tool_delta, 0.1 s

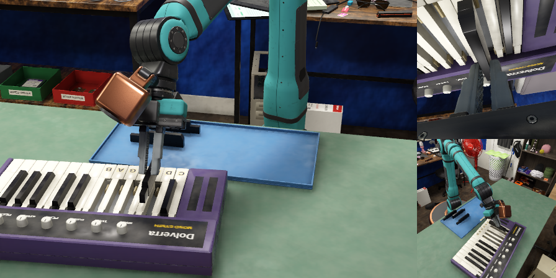R -108 559 912, -8 83 -54, 99 1 -14, 10. Camera 660, 0 48 88, 100 1 0

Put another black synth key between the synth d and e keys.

R496503514498500498490
